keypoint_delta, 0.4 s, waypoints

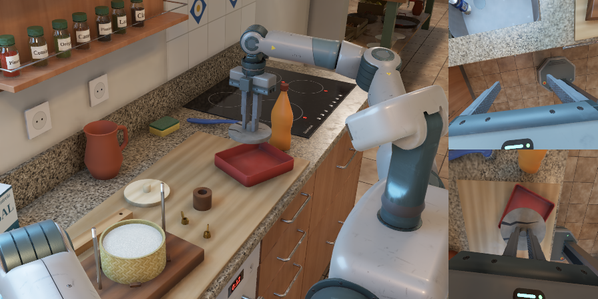R 95 703 1451, 0 100 -1, 82 -1 -57, 21. L -185 626 434, 0 100 0, 50 0 87, 128. Base. Camera 1779, 1 48 88, 100 -2 0

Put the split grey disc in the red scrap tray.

R519569531516500490482500513 L500500500 B500500500
